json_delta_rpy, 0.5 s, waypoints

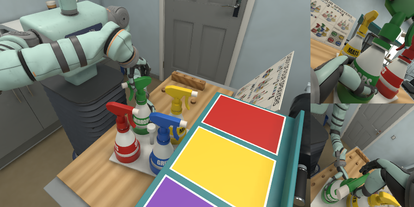R 438 -62 247, 0 -1 -100, 0 100 -1, 48, tips 11 10 105, 20 68 106, 6 71 106. L 441 -71 70, 21 -95 -24, -98 -21 -1, 67, tips 18 -1 104, 23 -80 105, 6 -82 105. Base. Camera 793 -462 607, -44 61 -66, 82 57 -2

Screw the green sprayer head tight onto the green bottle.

{"right": {"position": {"x": 2.0, "y": 2.0, "z": -1.4}, "rotation": {"roll": 0.1, "pitch": 0.0, "yaw": -67.3}, "grip": 0.32, "thumb": {"thumb_x": 1.5, "thumb_y": 7.1, "thumb_z": -0.2}, "index": {"index_x": 0.0, "index_y": -8.7, "index_z": 0.0}, "middle": {"middle_x": -1.5, "middle_y": 1.2, "middle_z": -0.2}}, "left": {"position": {"x": 0.0, "y": -1.0, "z": -6.4}, "rotation": {"roll": 0.1, "pitch": 0.5, "yaw": 0.2}, "grip": 0.65, "thumb": {"thumb_x": -2.6, "thumb_y": -35.4, "thumb_z": -4.3}, "index": {"index_x": -3.5, "index_y": 19.4, "index_z": 0.7}, "middle": {"middle_x": -0.8, "middle_y": 16.8, "middle_z": -1.0}}, "base": {"forward": 0.0, "left": -0.1, "turn_left": 0.0}}
